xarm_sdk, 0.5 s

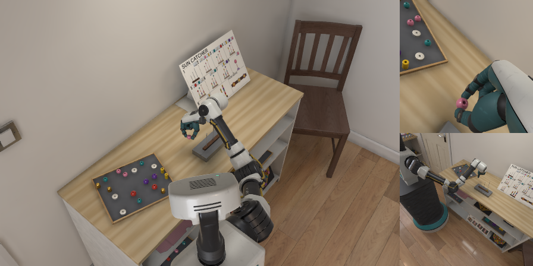R 560 -438 928, -5 13 -99, 93 37 0, 7, tips 15 32 124, 15 62 125, 6 45 63, -10 42 56, -22 42 51. Base. Camera -229 302 2063, 49 -50 -72, -71 -70 0
arm.set_servo_cartesian([559.8, -437.6, 928.3, 180.0, -7.8, 111.7])
arm.set_gripper_position(59)
arm.move_thumb(15.3, 31.8, 124.3)
arm.move_index(15.3, 62.3, 125.4)
arm.move_middle(6.4, 44.7, 63.3)
arm.move_ring(-9.7, 41.7, 56.4)
arm.move_little(-21.7, 41.5, 51.1)
base.move(0.0, 0.0, 0.0)

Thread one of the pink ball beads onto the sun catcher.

arm.set_servo_cartesian([531.6, -537.3, 966.5, 179.8, -7.8, 121.7])
arm.set_gripper_position(0)
arm.move_thumb(16.1, 40.2, 122.3)
arm.move_index(16.3, 54.3, 123.2)
arm.move_middle(6.4, 45.1, 62.9)
arm.move_ring(-10.7, 42.5, 55.6)
arm.move_little(-20.9, 40.8, 51.9)
base.move(0.1, 0.0, 0.0)
